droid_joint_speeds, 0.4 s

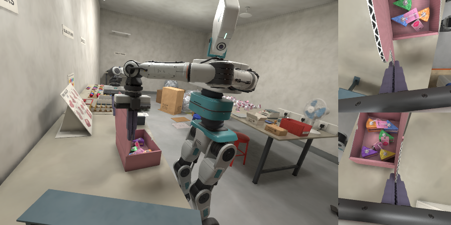R joints 82 25 -85 51 105 -78 -71, 612 -141 915, -1 40 -92, 100 6 2, 2. L joints 94 27 -99 65 92 -88 -48, 587 229 946, 1 10 -99, -100 -8 -2, 2. Torso joints 387. Base. Camera 704 784 1236, -42 -86 -29, -91 40 13

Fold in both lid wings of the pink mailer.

[-0.03, 0.23, -0.01, 0.45, -0.09, 0.21, 0.53, 1.00, 0.00, 0.03, 0.01, 0.08, 0.01, -0.04, 0.38, 1.00, 0.000, 0.000, 0.000, 0.000]
